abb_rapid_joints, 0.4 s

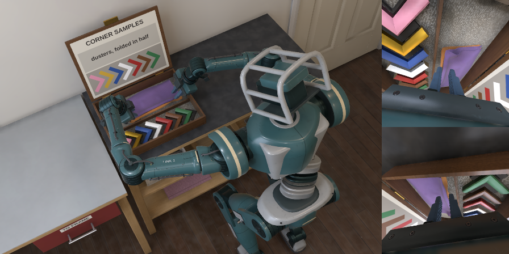R joints 84 -7 -79 70 70 -69 -16, 506 199 72, 29 43 -86, -95 2 -31, 18. L joints 96 74 -94 85 114 -71 -89, 507 401 76, 27 -42 -86, 95 -2 31, 18. Torso joints 263. Base. Camera -603 589 1521, 53 -21 -83, -47 -88 -8
T_ROB_R: MoveAbsJ [83.9,-6.7,-79.4,70.2,69.7,-69.4,-15.9], vmax, fine, tool0;
T_ROB_R: g_MoveTo 18.0;
T_ROB_L: MoveAbsJ [95.8,74.5,-94.1,84.7,114.2,-71.3,-88.5], vmax, fine, tool0;
T_ROB_L: g_MoveTo 17.6;
Set_torso [263.1];
Set_base [0.0,0.0,0.0];

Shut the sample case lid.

T_ROB_R: MoveAbsJ [88.9,0.8,-73.2,80.9,74.8,-77.6,-14.2], vmax, fine, tool0;
T_ROB_R: g_MoveTo 40.0;
T_ROB_L: MoveAbsJ [107.2,72.0,-90.6,85.6,110.2,-79.9,-79.7], vmax, fine, tool0;
T_ROB_L: g_MoveTo 70.0;
Set_torso [261.2];
Set_base [0.1,0.1,0.0];
